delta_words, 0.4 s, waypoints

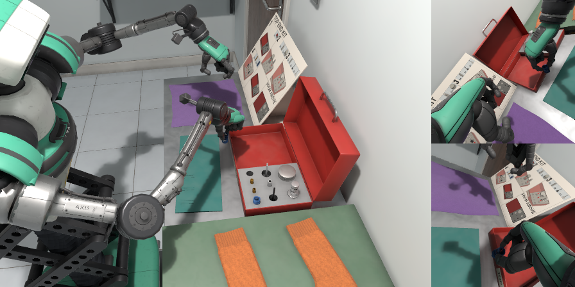R 5 737 785, -5 100 5, 53 -1 85, 6, tips 15 33 124, 15 63 125, 6 44 68, -10 40 61, -21 40 55. L -17 640 965, 1 100 0, -91 1 40, 28, tips 16 -17 107, 16 -77 107, 6 -43 74, -10 -40 66, -21 -39 59. Base. Camera 836, -2 70 71, 100 3 0

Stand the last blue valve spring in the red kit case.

R right 49 up 3 near 79 tipaway 3 cw 15 tipleft 5 close 6t501508498i501493498m500500496r500501496l500501497 L right 0 open 1t500500500i500500500m500500500r500499499l500500500 B500500500
